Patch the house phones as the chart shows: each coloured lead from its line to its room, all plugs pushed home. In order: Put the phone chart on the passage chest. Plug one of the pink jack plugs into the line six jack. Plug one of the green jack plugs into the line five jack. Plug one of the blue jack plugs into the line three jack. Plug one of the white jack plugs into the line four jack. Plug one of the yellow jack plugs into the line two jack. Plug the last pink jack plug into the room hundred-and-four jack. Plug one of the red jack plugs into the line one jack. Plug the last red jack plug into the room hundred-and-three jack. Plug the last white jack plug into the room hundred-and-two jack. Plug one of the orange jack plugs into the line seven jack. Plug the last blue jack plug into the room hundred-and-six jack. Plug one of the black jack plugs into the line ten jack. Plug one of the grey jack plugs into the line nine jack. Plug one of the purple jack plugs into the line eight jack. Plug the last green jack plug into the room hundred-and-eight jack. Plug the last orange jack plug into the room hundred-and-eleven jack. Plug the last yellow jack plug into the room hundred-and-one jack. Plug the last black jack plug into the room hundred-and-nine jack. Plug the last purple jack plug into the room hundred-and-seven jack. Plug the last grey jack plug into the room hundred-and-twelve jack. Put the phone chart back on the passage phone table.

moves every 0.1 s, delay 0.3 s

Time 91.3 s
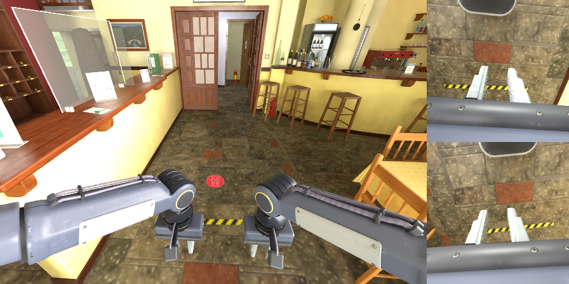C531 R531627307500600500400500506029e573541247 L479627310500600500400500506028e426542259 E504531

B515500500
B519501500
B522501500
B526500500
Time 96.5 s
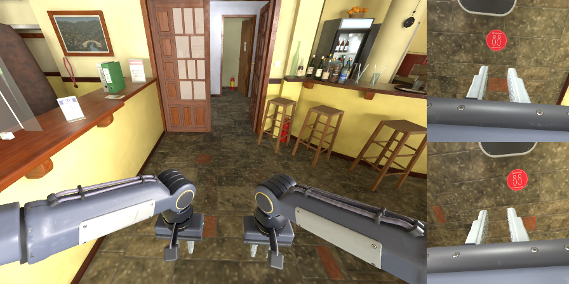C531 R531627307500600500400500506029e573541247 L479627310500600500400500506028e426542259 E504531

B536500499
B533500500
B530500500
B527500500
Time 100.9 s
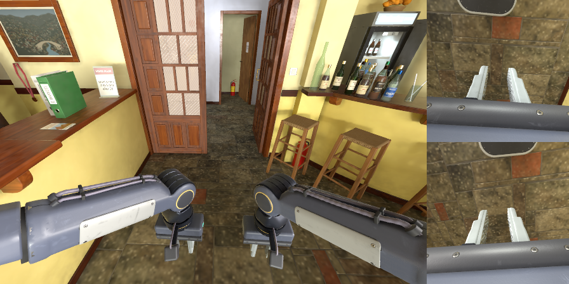C531 R531627308500600500400500506029e573541248 L479627311500600500400500506028e426542259 E504531

B582501500
B580501500
B580501501
B580501501
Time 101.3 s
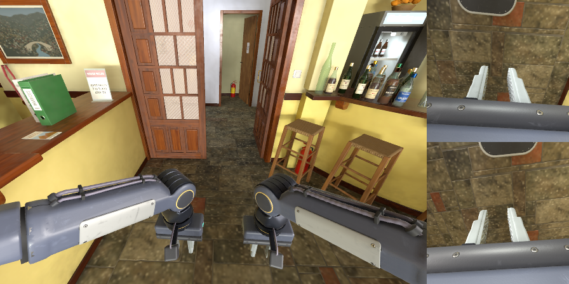C531 R531627308500600500400500506029e573541247 L479627311500600500400500506028e426542259 E504531

B578501500
B577501500
B574501500
B574500500
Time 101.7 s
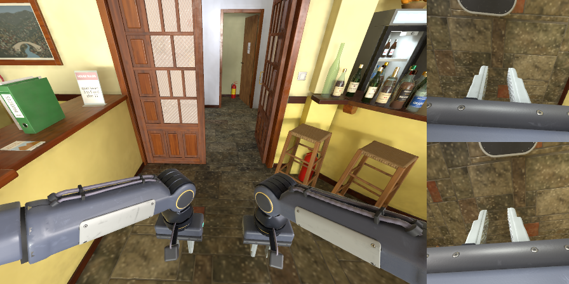C531 R531627308500600500400500506029e573541243 L479627311500600500400500506028e426542255 E504531

B574500500
B570501500
B570501500
B566501500
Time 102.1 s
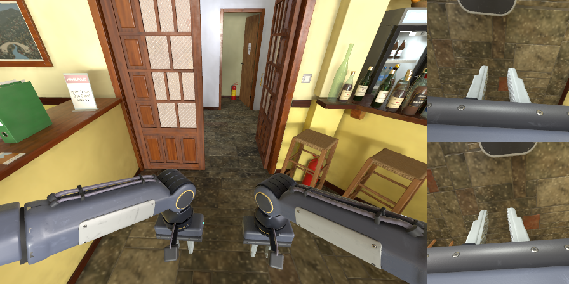C531 R531627307500600500400500506029e573541243 L479627310500600500400500506028e426542255 E504531

B566501500
B563501500
B559500500
B557500500
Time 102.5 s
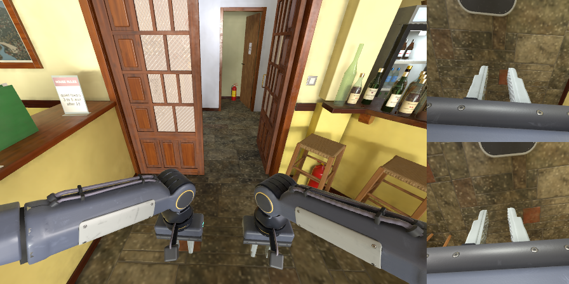C531 R531627308500600500400500506029e573541248 L479627311500600500400500506028e426542259 E504531

B554500500
B551501500
B548501500
B546501500
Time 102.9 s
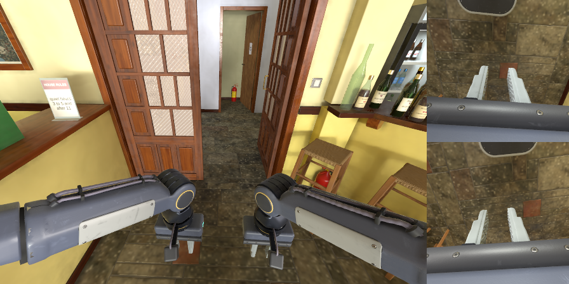C531 R531627307500600500400500506029e573541247 L479627310500600500400500506028e426542259 E504531

B543500500
B538500500
B535500500
B532501500
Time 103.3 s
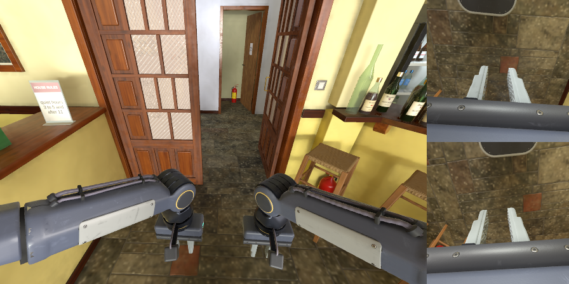C531 R531627307500600500400500506029e573541245 L479627310500600500400500506028e426542256 E504531

B529501500
B525500500
B521500500
B517500500
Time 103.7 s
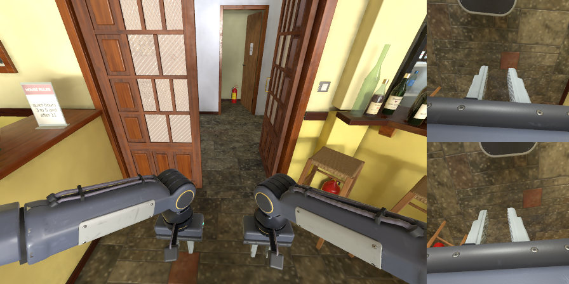C531 R531627307500600500400500506029e573541247 L479627310500600500400500506028e426542259 E504531

B513500500
B509500500
B506500500
hold
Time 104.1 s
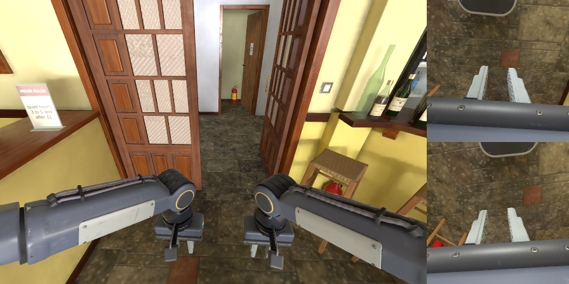C531 R531627307500600500400500506029e573541246 L479627310500600500400500506028e426542258 E504531

hold
hold
hold
hold
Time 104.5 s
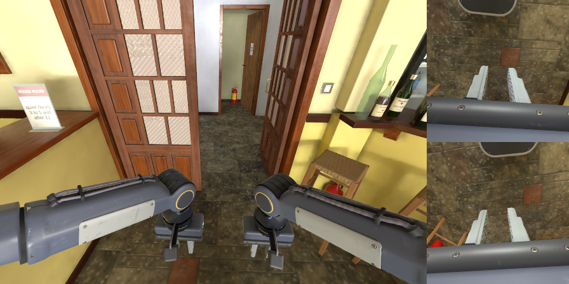C531 R531627307500600500400500506029e573541247 L479627310500600500400500506028e426542259 E504531

hold
B503499500
B508499500
B513498500
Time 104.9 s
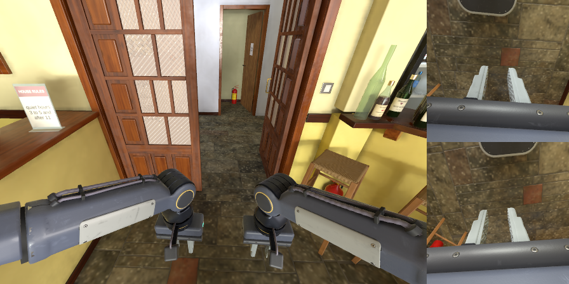C531 R531627308500600500400500507029e573541247 L479627311500600500400500506028e426542259 E504531

B517497500
B522495501
B527495501
B532494501
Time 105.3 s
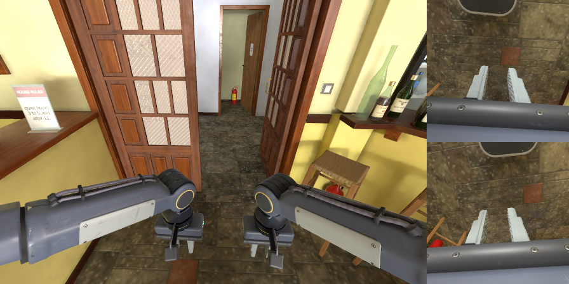C531 R531627308500600500400500506029e573541248 L479627311500600500400500506028e427542259 E504531

B536493500
B540492501
B544491501
B549491501
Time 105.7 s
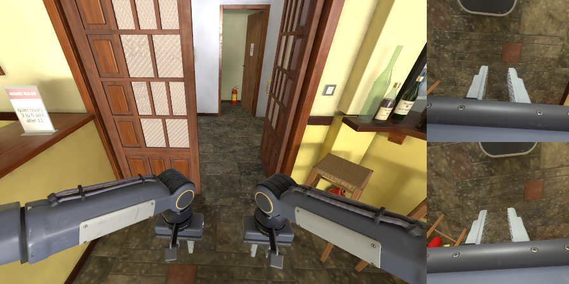C531 R531627308500600500400500506029e572541246 L479627311500600500400500506028e426542258 E504531

B552490501
B556489501
B560488501
B562488501
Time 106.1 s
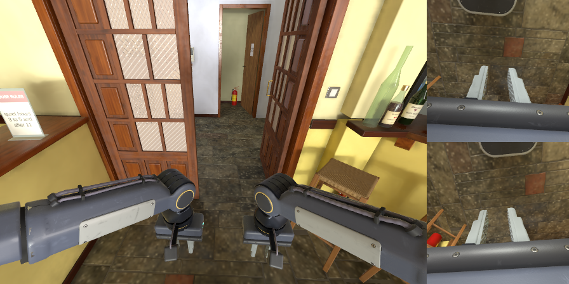C531 R531627308500600500400500506029e572541245 L479627311500600500400500506028e426542257 E504531

B564488502
B568487502
B571487502
B571486501
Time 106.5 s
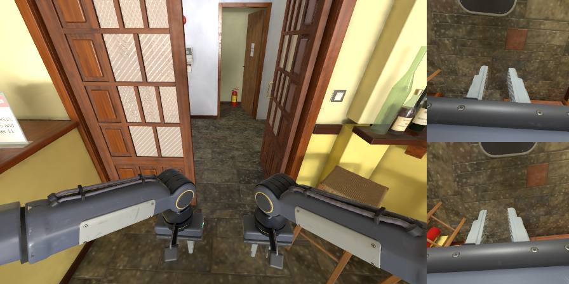C531 R531627308500600500400500506029e572541244 L479627311500600500400500506028e425542256 E504531

B573486501
B575485501
B577485502
B579485502
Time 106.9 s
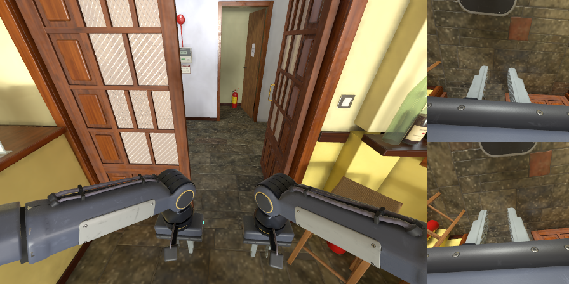C531 R531627308500600500400500506029e573541247 L479627310500600500400500506028e426542259 E504531

B579485502
B578485501
B578485502
B577485502
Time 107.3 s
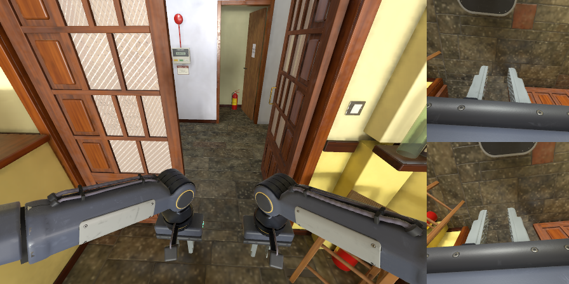C531 R531627308500600500400500506029e572541243 L479627311500600500400500506028e425542255 E504531

B576485502
B576486501
B575486501
B572486501
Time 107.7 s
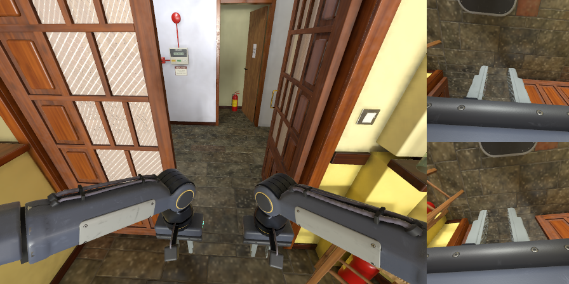C531 R531627308500600500400500507029e572541243 L479627310500600500400500506028e425542255 E504531

B571486502
B568487502
B566487501
B563488501
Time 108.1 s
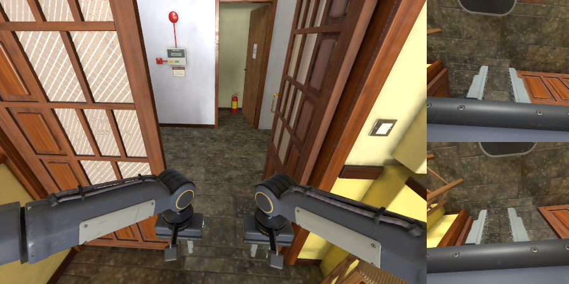C531 R531627307500600500400500507029e573541247 L479627310500600500400500506028e426542259 E504531

B560489501
B557489501
B554489501
B549490501
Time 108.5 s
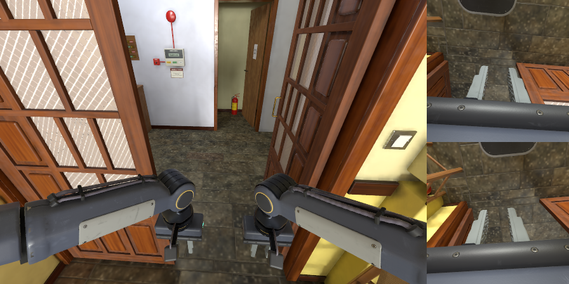C531 R531627307500600500400500506029e572541244 L479627310500600500400500506028e425542255 E504531

B546491501
B542492501
B538493501
B534494501
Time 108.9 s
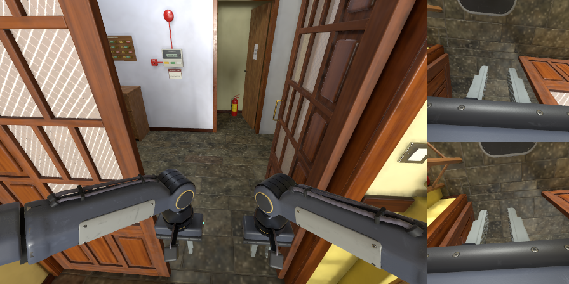C531 R531627307500600500400500507029e572541244 L479627310500600500400500506028e425542256 E504531

B529495501
B524495501
B520496500
B515497500
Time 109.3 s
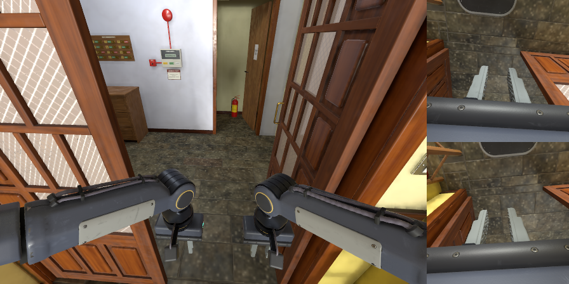C531 R531627307500600500400500506029e572541245 L479627310500600500400500506028e426542257 E504531

B509498500
B505499500
B503500500
B506500500
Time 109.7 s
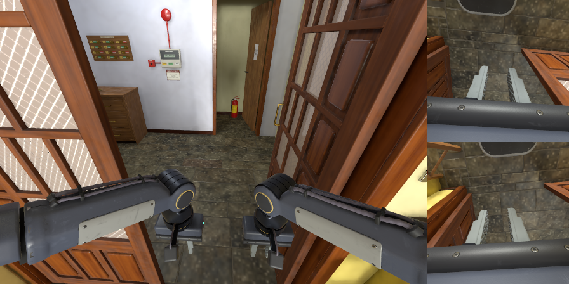C531 R531627307500600500400500506029e573541246 L479627310500600500400500506028e426542258 E504531

B512500500
B519500500
B525500500
B531500501
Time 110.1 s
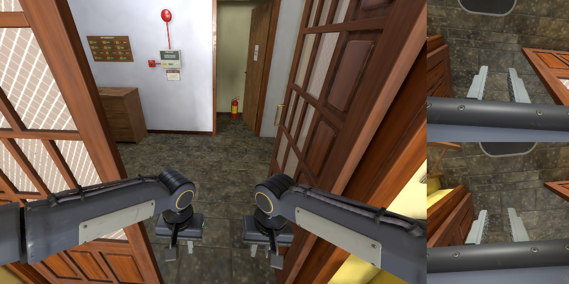C531 R531627308500600500400500506029e573541247 L479627311500600500400500506028e426542259 E504531

B536500501
B541500500
B546500500
B551500500
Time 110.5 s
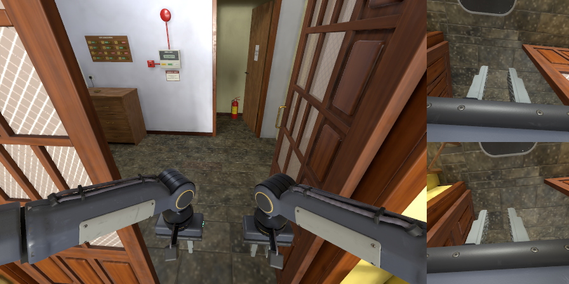C531 R531627308500600500400500507029e573541246 L479627311500600500400500506028e426542258 E504531

B557500500
B561500500
B564500501
B567500501
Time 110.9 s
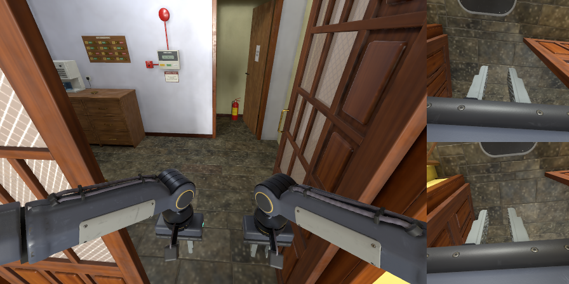C531 R531627308500600500400500506029e573541248 L479627311500600500400500506028e426542260 E504531

B570500501
B573500500
B574500500
B578500500
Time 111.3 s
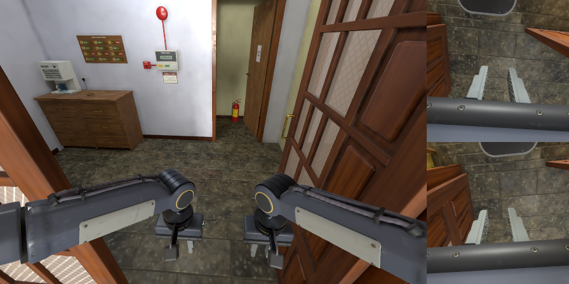C531 R531627308500600500400500506029e573541244 L479627311500600500400500506028e426542256 E504531

B576500501
B580500501
B579500501
B578500500
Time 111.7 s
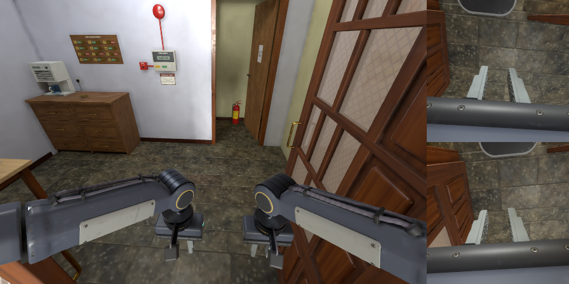C531 R531627308500600500400500506029e572541243 L479627311500600500400500506028e426542255 E504531

B577500500
B574500500
B572500501
B570500501
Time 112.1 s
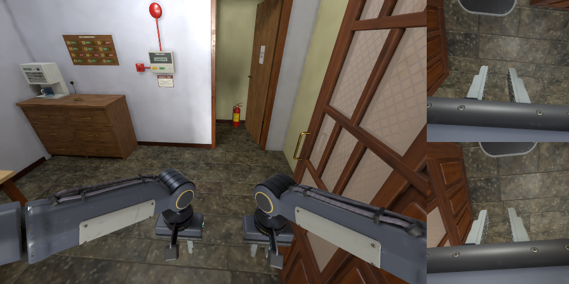C531 R531627308500600500400500506029e573541247 L479627310500600500400500506028e426542259 E504531

B570500500
B566500500
B563500500
B558500501
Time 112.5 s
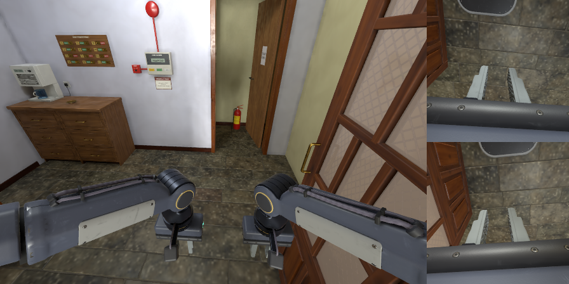C531 R531627307500600500400500506029e573541244 L479627310500600500400500506028e426542255 E504531

B553500500
B548500500
B543500500
B538500501
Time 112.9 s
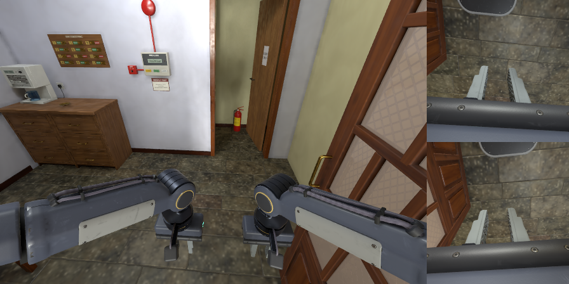C531 R531627307500600500400500506029e573541247 L479627310500600500400500506028e426542259 E504531

B533500501
B526500500
B521500500
B515500500
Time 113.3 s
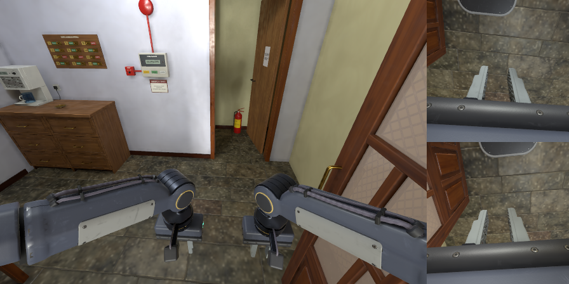C531 R531627307500600500400500506029e573541245 L479627310500600500400500506028e426542257 E504531

B509500500
hold
B503500502
B507500505
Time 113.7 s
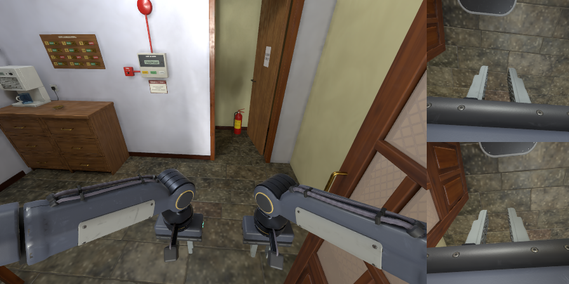C531 R531627307500600500400500506029e573541246 L479627310500600500400500506028e426542258 E504531

B512500508
B516500510
B521500513
B525500516
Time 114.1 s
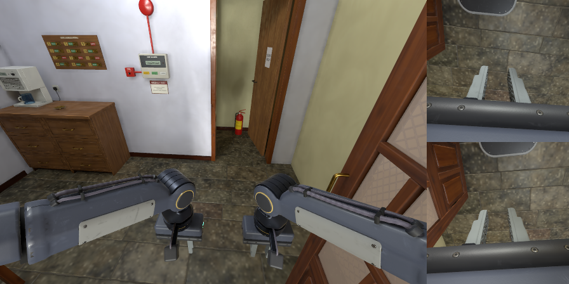C531 R531627308500600500400500506029e573541247 L479627311500600500400500506028e426542259 E504531

B529500519
B534499521
B538499524
B542500526
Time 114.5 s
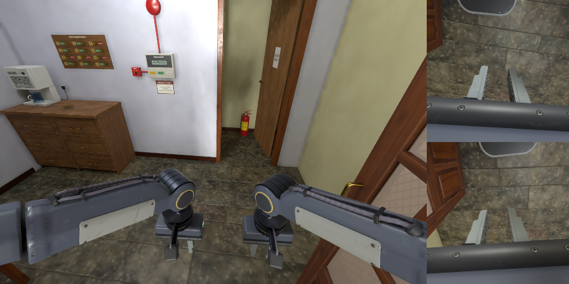C531 R531627308500600500400500507029e573541248 L479627311500600500400500506028e426542259 E504531

B545500529
B550500531
B553500534
B556500535
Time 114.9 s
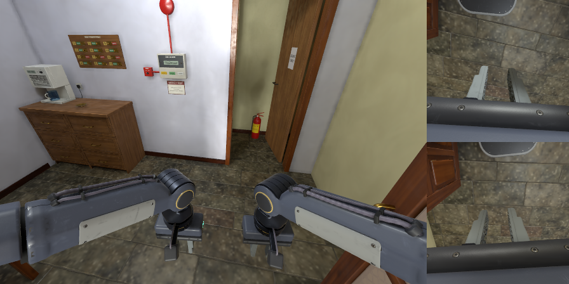C531 R531627308500600500400500506029e573541248 L479627311500600500400500506028e426542259 E504531

B559500537
B562501539
B565501541
B567501542
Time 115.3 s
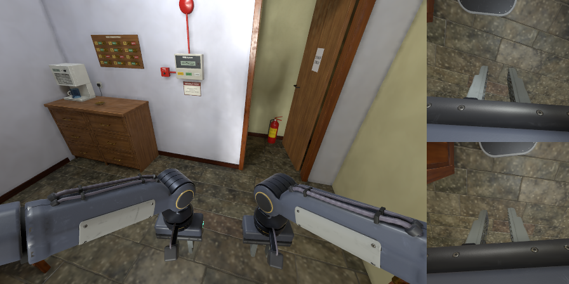C531 R531627308500600500400500506029e573541243 L479627311500600500400500506028e426542257 E504531

B571500545
B571501546
B574501547
B574501547
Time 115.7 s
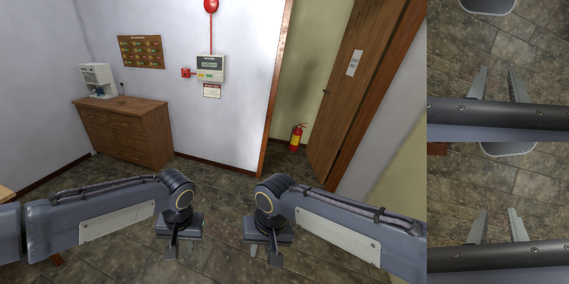C531 R531627308500600500400500506029e573541247 L479627311500600500400500506028e426542259 E504531

B577501549
B578501550
B579501549
B579501550
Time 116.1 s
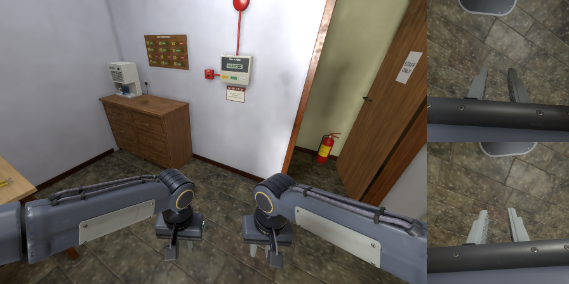C531 R531627308500600500400500506029e572541248 L479627311500600500400500506028e426542259 E504531

B580502551
B580502551
B581502551
B580501551
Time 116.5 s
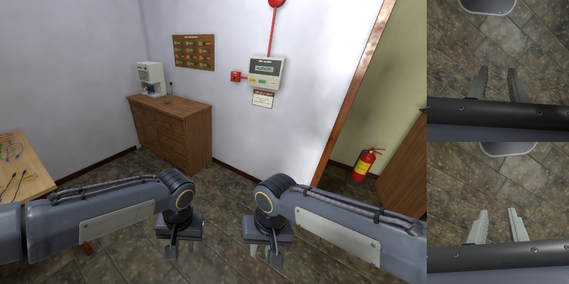C531 R531627308500600500400500506029e572541247 L479627311500600500400500506028e426542259 E504531

B579501550
B578501549
B577501549
B575501547
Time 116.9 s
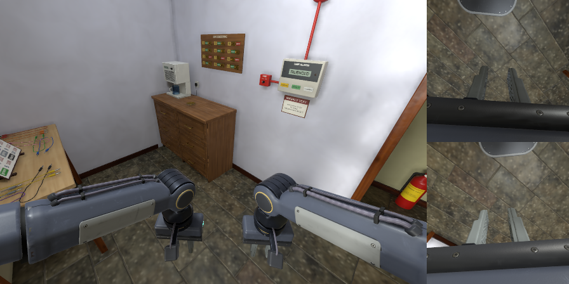C531 R531627307500600500400500506029e572541242 L479627310500600500400500506028e426542256 E504531

B575501548
B573501546
B570501545
B566501542
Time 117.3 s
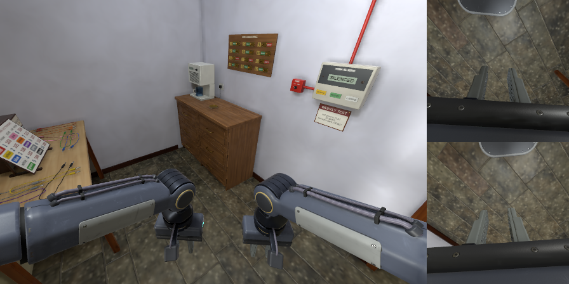C531 R531627308500600500400500506029e572541242 L479627311500600500400500506028e426542256 E504531

B565501541
B562500539
B559500537
B556500535
